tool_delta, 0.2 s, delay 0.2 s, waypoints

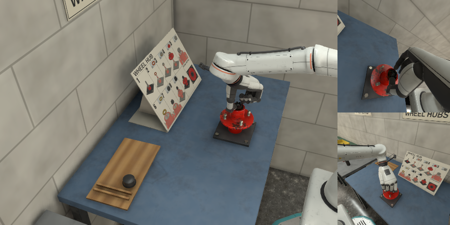R 251 883 1090, 1 100 -2, 73 0 68, 19, tips 24 38 155, 24 95 156, 9 62 105, -14 58 93, -30 55 84. Base. Camera 1015, -2 64 77, 100 3 0

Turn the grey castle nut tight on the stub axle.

R501501500499501406499t500499500i500499500m500500500r500500501l500500500 B500500500
